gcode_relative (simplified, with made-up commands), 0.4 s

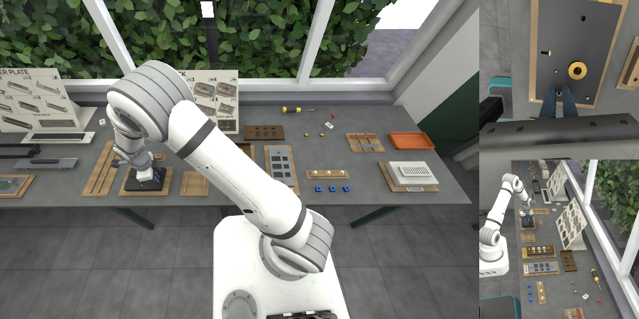R 366 470 49, 0 0 -100, 99 16 0, 10. Base. Camera -7 145 742, 54 -4 -84, -7 -100 0

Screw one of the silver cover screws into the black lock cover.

G91 G1 X0.4 Y-0.7 Z0.0 A0.2 B0.3 C-47.7 S0.0
